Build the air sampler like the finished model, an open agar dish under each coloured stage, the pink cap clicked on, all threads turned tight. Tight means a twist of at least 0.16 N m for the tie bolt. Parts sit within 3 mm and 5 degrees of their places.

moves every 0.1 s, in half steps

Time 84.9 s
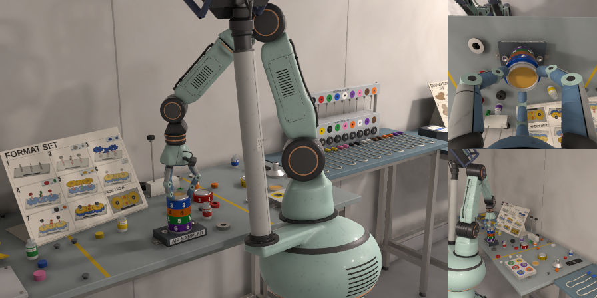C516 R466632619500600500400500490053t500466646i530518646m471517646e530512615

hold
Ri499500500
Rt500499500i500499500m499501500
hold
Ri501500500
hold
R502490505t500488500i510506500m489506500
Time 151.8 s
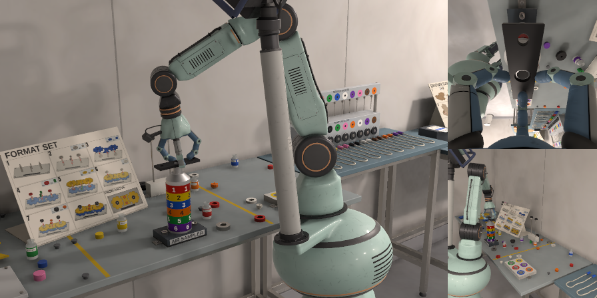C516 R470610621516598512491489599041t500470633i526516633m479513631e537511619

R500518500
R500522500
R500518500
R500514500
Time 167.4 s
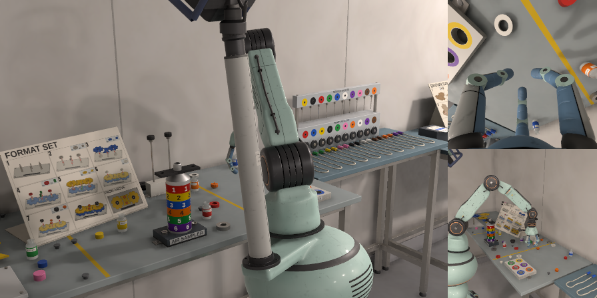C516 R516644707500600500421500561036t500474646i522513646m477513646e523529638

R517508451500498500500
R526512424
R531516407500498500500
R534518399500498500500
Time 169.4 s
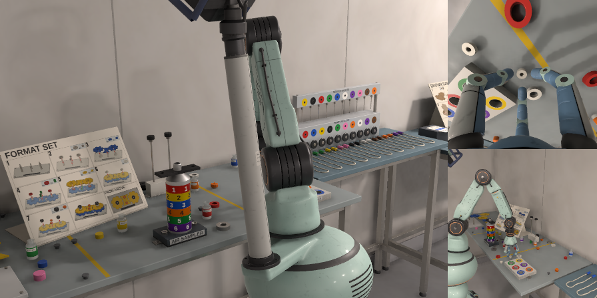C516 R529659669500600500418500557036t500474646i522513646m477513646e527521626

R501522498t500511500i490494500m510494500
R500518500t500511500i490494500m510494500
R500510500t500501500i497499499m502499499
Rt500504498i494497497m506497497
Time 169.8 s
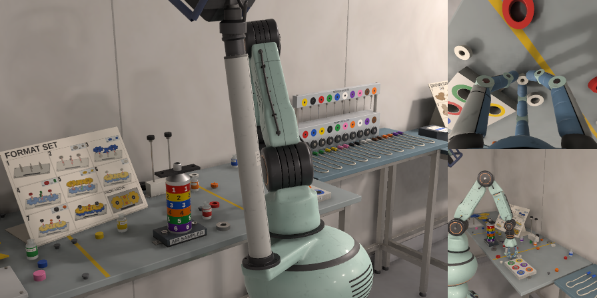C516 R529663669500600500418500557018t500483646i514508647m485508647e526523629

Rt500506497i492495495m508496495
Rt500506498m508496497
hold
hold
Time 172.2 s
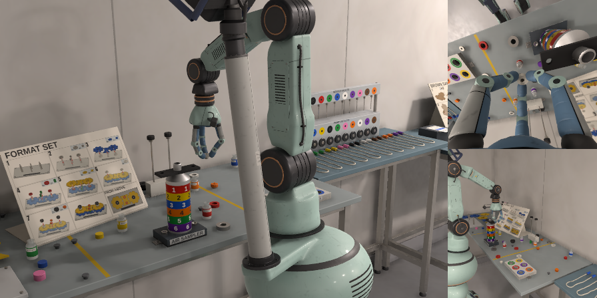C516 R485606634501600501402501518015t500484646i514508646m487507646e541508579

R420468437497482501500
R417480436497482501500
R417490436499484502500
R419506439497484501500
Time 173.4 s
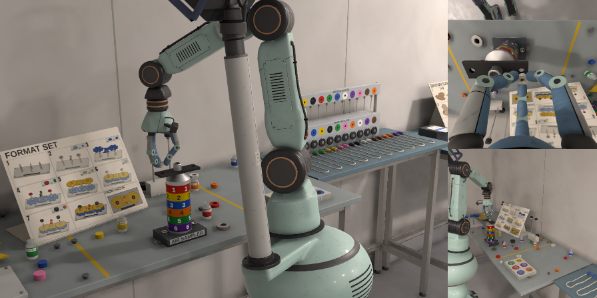C516 R455606611500600500400500491015t500485646i513508646m487507646e531508589

hold
hold
hold
hold
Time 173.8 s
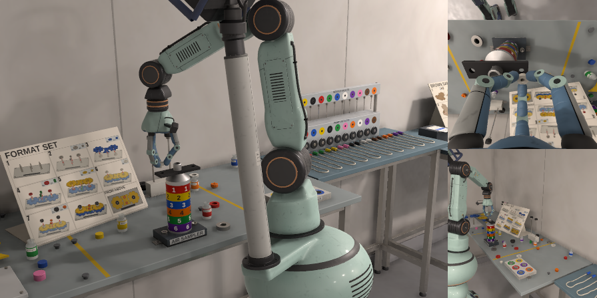C516 R455606611500600500400500491015t500485646i514508646m487507646e531508589

R503508497
R508516497
R505516498
R502514501
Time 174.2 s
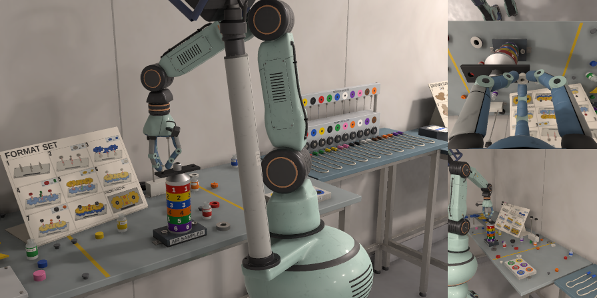C516 R456609611500600500400500491015t500485646i514508646m487507646e531508589

R499512502
R497510503
R499508502
R500506500
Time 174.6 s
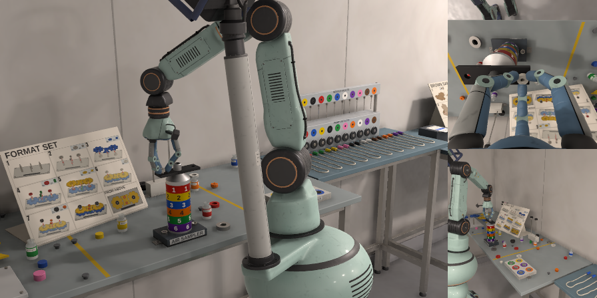C516 R456611611500600500400500491015t500485646i514508646m487507646e530509589

hold
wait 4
R500498500t500502499i496498498m503500499
Rt500501500i499500500m501500500
R500498500t500498500i502501500m498501500
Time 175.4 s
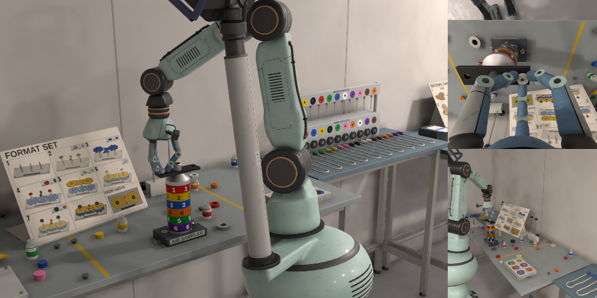C516 R456611611500600500400500491016t500484646i514508646m487508646e530509589

Rt500496500i503501500m497502500
hold
Rt500498500i502501500m498501500
Rt500499500m498501500
Rt500499500i501501500
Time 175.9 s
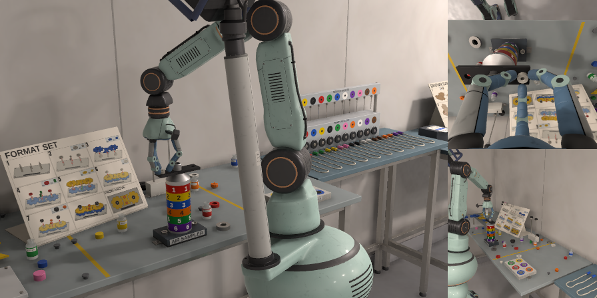C516 R456611611500600500400500491023t500481646i517510646m483509646e530509589

R502496501t500494500i505503500m494503500
R507480505500498500500t500494501i505503500m495503501
R512464512500494500500
R526464526500494500500
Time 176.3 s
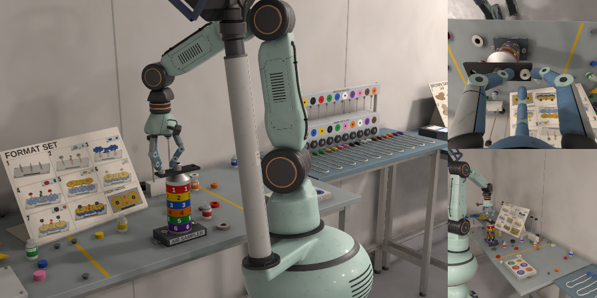C516 R457607613500600500401500489034t500475647i522512646m479512647e532508588

R542470540500494500500
R560482554500492500500
R573494564500492500500
R578504566501494498500
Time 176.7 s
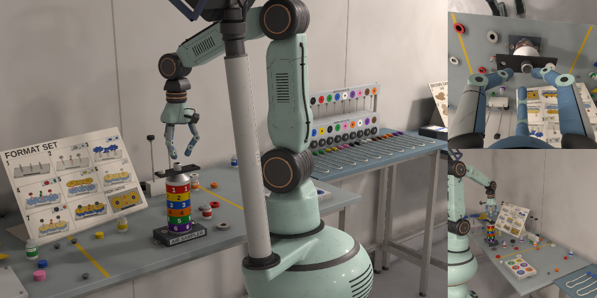C516 R469602623499600499401499484035t500474647i523513646m478513647e539508584

R582512563501492498500
R582524557501492498500
R584534553503494499500
R580544547503494499500
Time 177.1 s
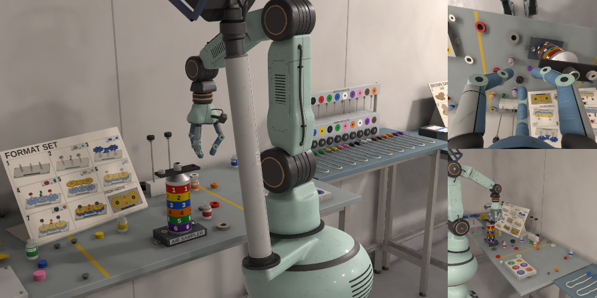C516 R487607636499600499402499478035t500474647i523513646m478513647e540508578

R579552545503492499500
R579558540501492498500
R578560536502494496500
R580562532503494497500
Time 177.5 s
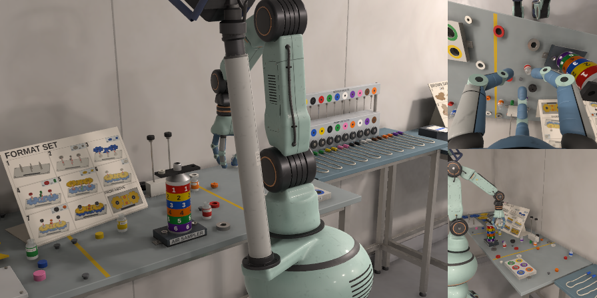C516 R504619645500600499404499473035t500474647i523513646m478513647e535508580

R581562530503492499500
R582562527501492498500
R583562525501494498500
R583562520501494498500
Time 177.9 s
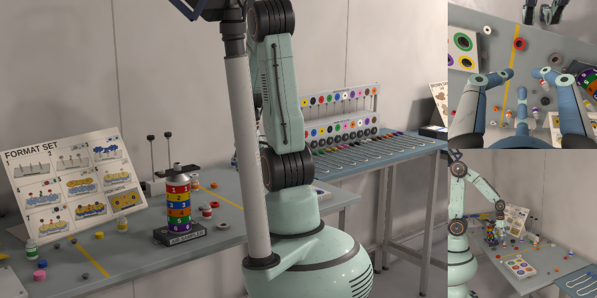C516 R522632650499600499405499468035t500474647i523513646m478513647e530509589

R585562519501492498500
R585562515502492496500
R584564512502494496500
R574566510503494499500
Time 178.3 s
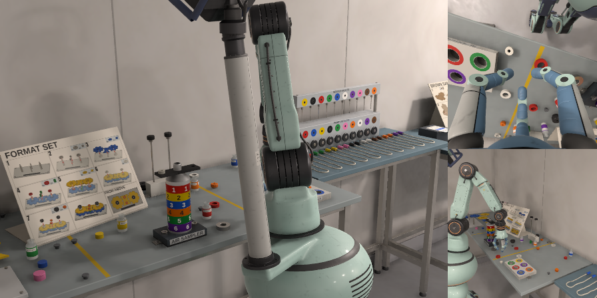C516 R540645654500600499407499463035t500474647i523513646m478513647e531511605

R559566506501492498500
R538556503501494498500
R517538501501496498500
R507522499501496498500
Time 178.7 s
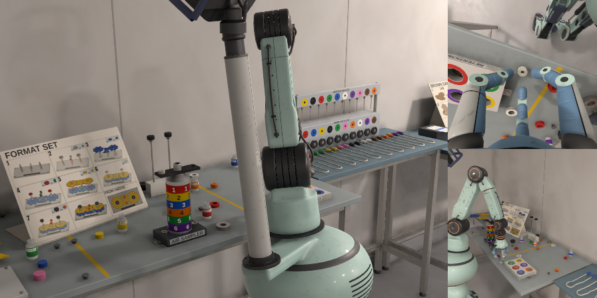C516 R549657655500600500409499458035t500474647i523513646m478513647e535516619

R503512499
hold
hold
hold
hold
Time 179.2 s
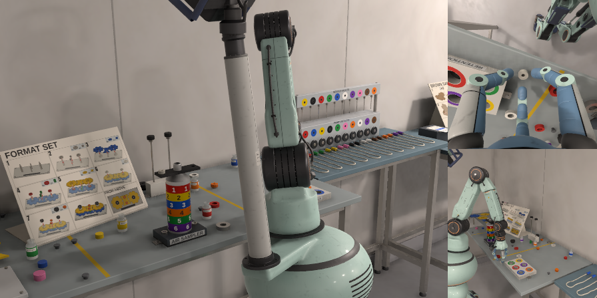C516 R549658655500600500410500457035t500474647i523513646m478513647e535517621

hold
R498510499
R496520498t500507500i495497500m506497500
R496522500t500513500i490494500m511494500
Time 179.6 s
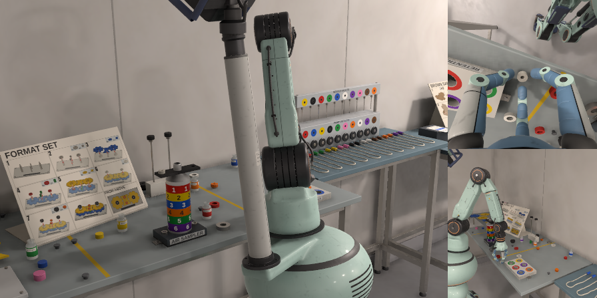C516 R549661654500600500410500457029t500478647i520511647m481511647e535518623

R497518501i490494500
R500510500i495498500m505497500
Rt500502499m502499499
Rt500504497i494497496m506497496
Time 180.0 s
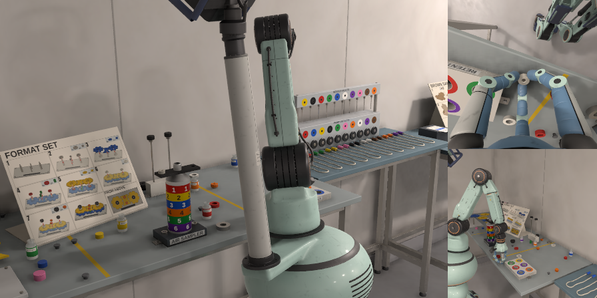C516 R548663654500600500410500457016t500486647i515509647m486508647e535519626

Rt500507496i490494494m510495494
hold
Rm509496496
Ri491495496
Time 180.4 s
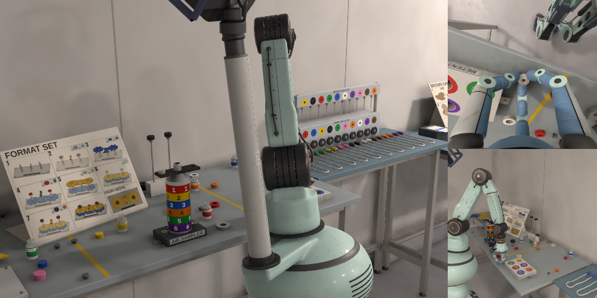C516 R548663654500600500410500457014t500487646i515508646m487507646e535519626

hold
Rt500506498
hold
R500496500
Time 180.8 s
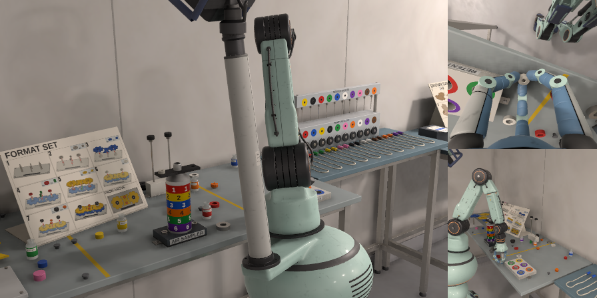C516 R548663654500600500410500457014t500487646i515508647m487507646e535519626

R500476500
R496452500
R485430500500504500500
R471422501500506500500
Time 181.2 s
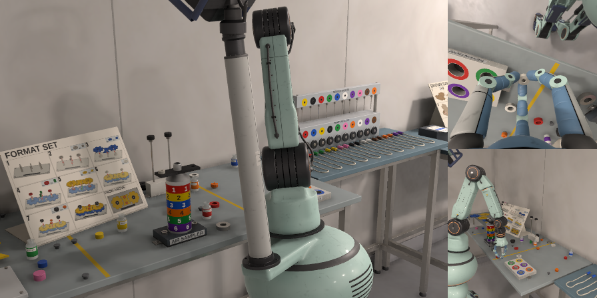C516 R546651655500600500409500459014t500487647i515508647m487507646e534514615

R445424502500508500500
R421432501500510500500
R408438496499510502500m509497496
R405440492499510502500
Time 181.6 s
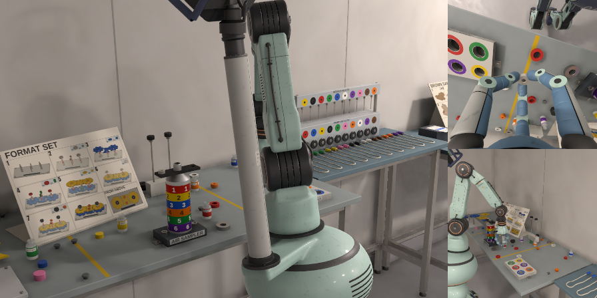C516 R529636654501600501406501466014t500487647i515508647m488508646e530510597

R406440486497510501500
R407442479497510501500
R407442473498512504500
R409440468498512504500
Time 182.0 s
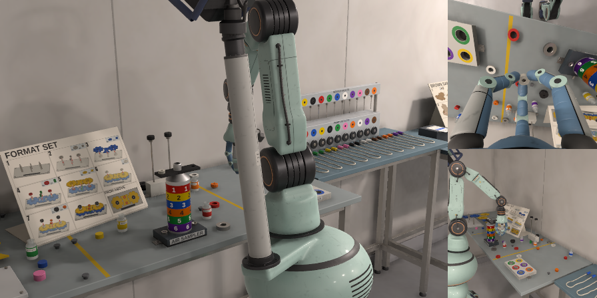C516 R509623650501600501403501474014t500487646i515508647m488508646e532508585

R412440462499510502500
R414442457499510502500
R417444449497510503500
R420448444497510503500
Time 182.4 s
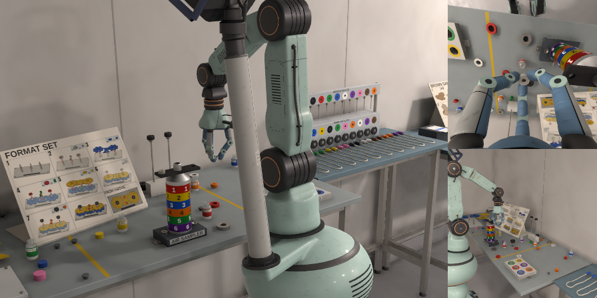C516 R491610640501600501402501482014t500487646i515508647m488508646e538508579

R422462438497510501500
R427478436497510501500
R443492450499510502500
R464498467498508504500
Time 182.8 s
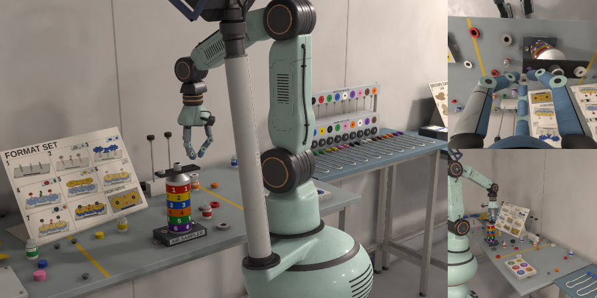C516 R478606628501600501401501489014t500487646i515508647m488508646e541508581

R482502481497504503500i490495495m508497497
R491502490497502501500
hold
R498500499
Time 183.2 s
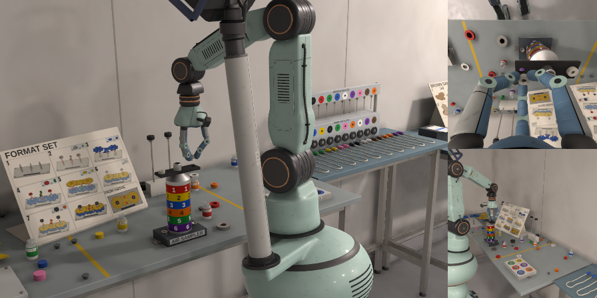C516 R476606626500600500400500491014t500487646i515509647m487508647e541508581

hold
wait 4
R505510498
R510518498
R509518499
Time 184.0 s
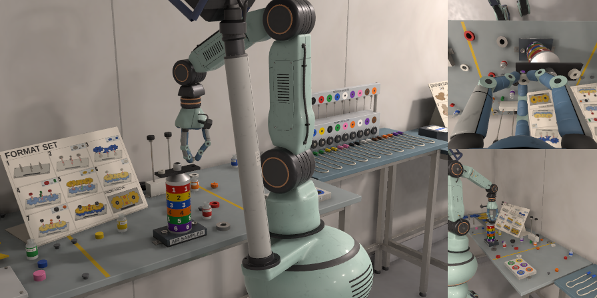C516 R477608626500600500400500491014t500487646i515509647m487508647e541508581

R503514499
R499512502
R498510504
R499506502
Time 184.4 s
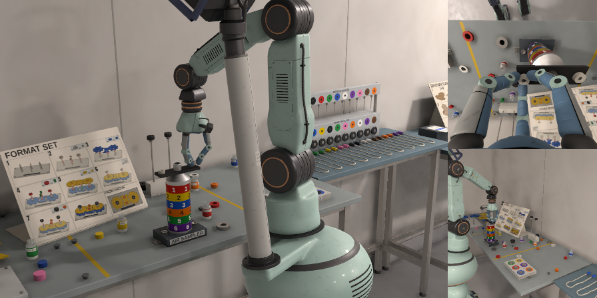C516 R478611626500600500400500491014t500487646i515509647m487508647e540508582

R500504500
hold
R500502500
hold
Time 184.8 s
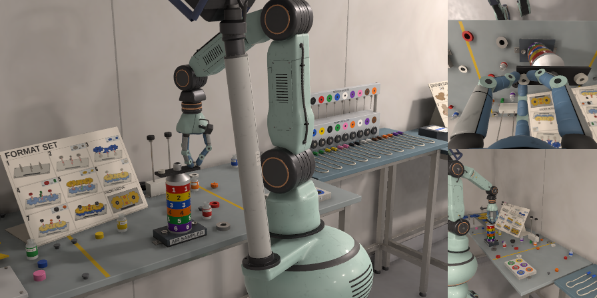C516 R478611626500600500400500491014t500487646i515509647m487508647e540508582

hold
hold
R500498500t500502499i495497498m504499498
Rt500499500i499500500m501500500
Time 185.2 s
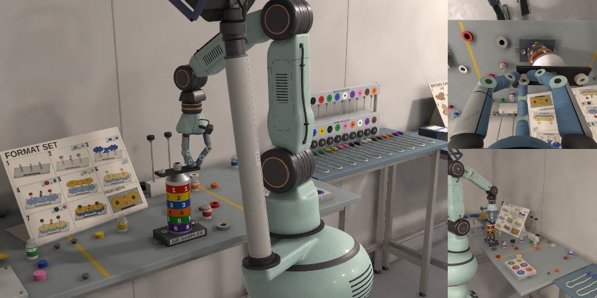C516 R478611626500600500400500491015t500487647i515509647m487508647e540508582

R500498500t500498500i502501500m498501500
Rt500496500i503502500m496502500
Rt500493500i505503500m495503500
Ri503502500m496502500
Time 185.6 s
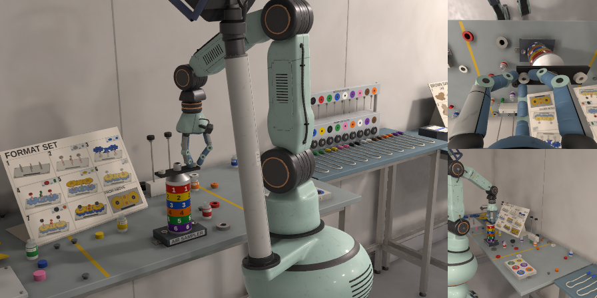C516 R478611626500600500400500491023t500482647i518510647m484510647e540508582

Rt500497500i500500499
Ri498499500
hold
hold
R493478495500496500500t500490500i508505500m492505500
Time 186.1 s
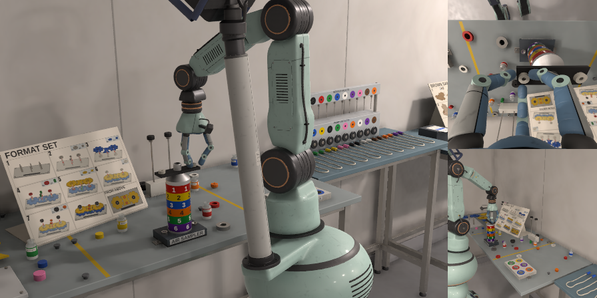C516 R477610626500600500400500490027t500479647i518510647m481511647e540508582

R483460488500492500500
R465462474500490500500
R445472461500490500500
R426484449500490500500
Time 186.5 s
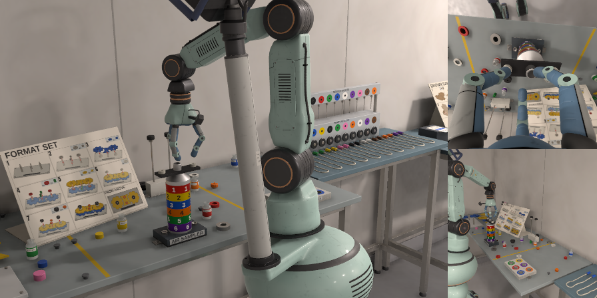C516 R468603620500600500401500483045t500469647i526515647m474516647e541508583

R415496440500490500500
R410504435498490499500
R409510437497490501500
R409522437499488502500
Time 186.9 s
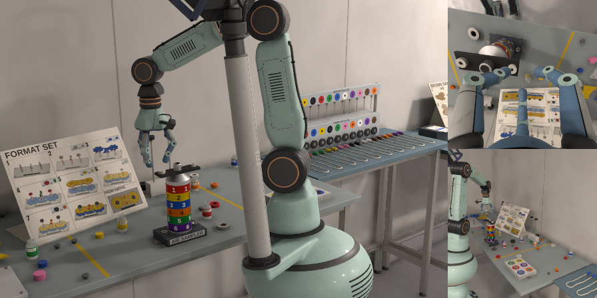C516 R448604606501600501403501475046t500469647i526515647m474516647e529509589

R413534439499488502500
R418548443497490501500
R421558446497490501500
R423560447499490502500
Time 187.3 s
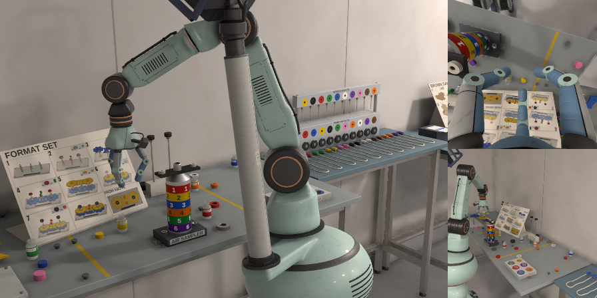C516 R431614594501600500405501467046t500469647i526515647m474516647e510513591

R424562448499490502500
R424562448499490502500
R424562448499490502500
R423564447499488502500
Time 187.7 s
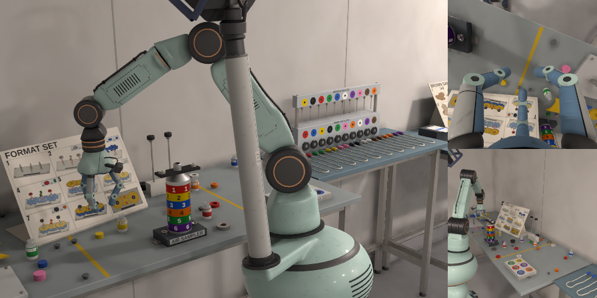C516 R414627582501600500408501460046t500469647i526515647m474516647e491522588

R423562447499488502500
R423562447499490502500
R424562448499490502500
R424564448499490502500
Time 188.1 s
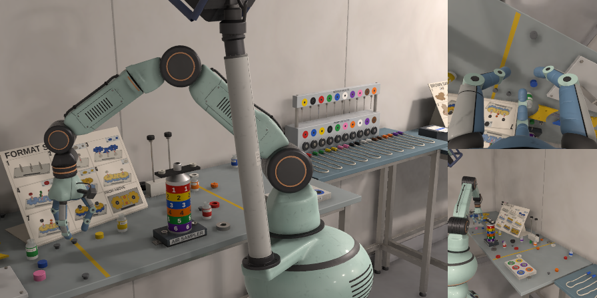C516 R397641570501600501412501453046t500469647i526515647m474516647e474535582

R424564448498490504500
R429566452498488504500
R439564459499488502500
R457552473499490502500
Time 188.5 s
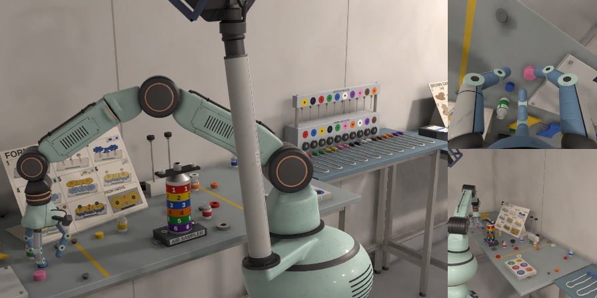C516 R383654560501600500416501446046t500469647i526515647m474516647e461552575

R474534484499492502500
R486520492499494502500
R493510497
hold
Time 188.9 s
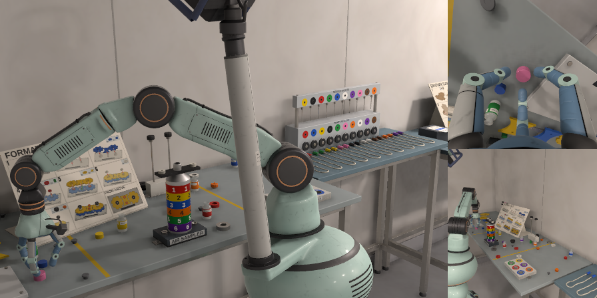C516 R380658559500600500418500443046t500469647i526515647m474516647e457558573

R500502500
hold
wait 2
R497510501
R493520501t500506500i494496500m506496500
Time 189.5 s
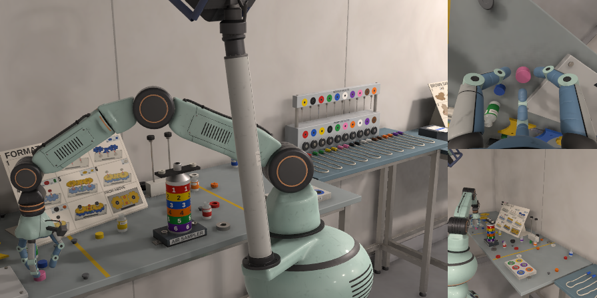C516 R380660559500600500418500443045t500469647i526515647m474516647e457559573

R496522500t500512500i489493500m511493500
R498518499t500512500i489494500
R500512500t500505498i493496497m507496497
Rt500513494i483490490m518490490
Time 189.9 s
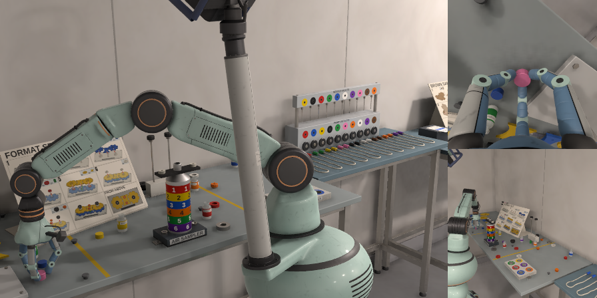C516 R379663559500600500418500443026t500479646i518510647m482510647e456561573

Rt500521488i473484481m528484481
Rt500529483i465480473m535480473
Rt500529483i464480472m535480472
Rt500528483i464481472
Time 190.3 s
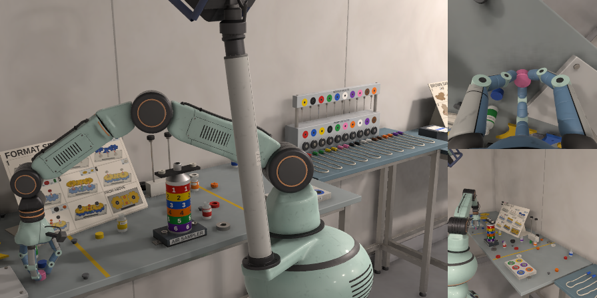C516 R379663559500600500418500443023t500481645i517509646m483510646e456561573

Rm536480471
hold
hold
R500474500
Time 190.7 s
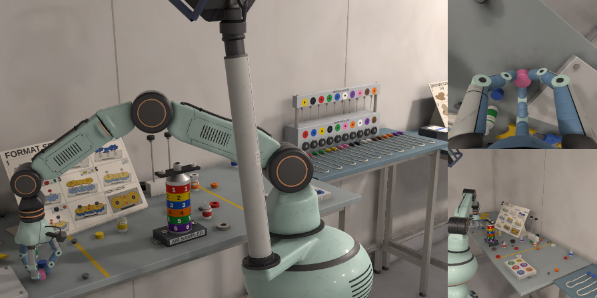C516 R379662559500600500418500443023t500481645i517509646m483510646e456561573

R504448502
R513430510500504500500
R526426520500508500500
R549430534500510500500
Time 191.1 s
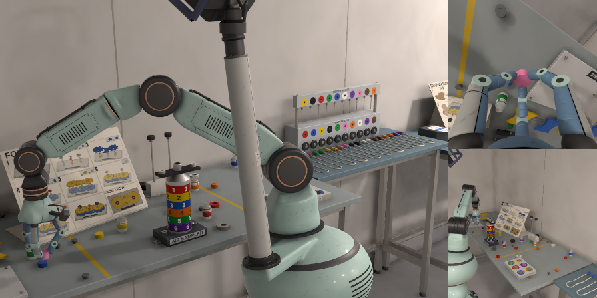C516 R383647562499600500416499446023t500481645i517509646m483510646e461552575

R569438547501512498500
R579442555501514498500
R580444558501514498500
R580446556501512498500
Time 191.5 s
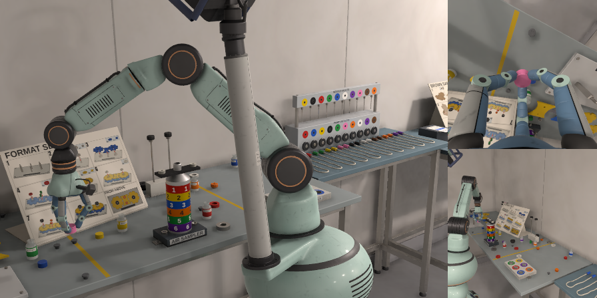C516 R400635573499600500411500454023t500481645i517509646m483510646e475534582

R580446556501512498500
R580446556499514497500
R579444555499514497500
R579444555501512498500
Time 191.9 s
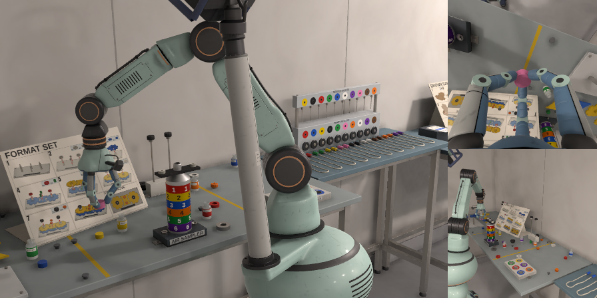C516 R418623585499600500407499463023t500481645i517509646m483510646e493521588

R579446555501512498500
R580444556501514498500
R580446556501512498500
R580448556501512498500
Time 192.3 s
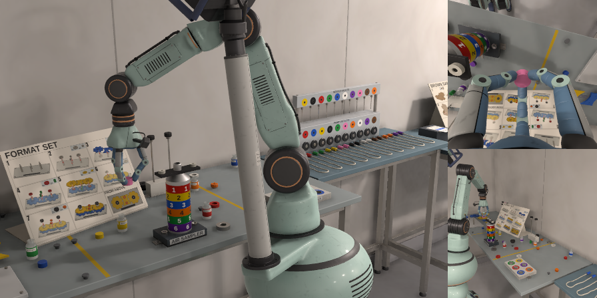C516 R436611597499600500404499472023t500481645i517509646m483510646e512513591

R581448559501514498500t500527484i464482472
R583454560501512498500
R585462560501512498500
R585468560501514498500
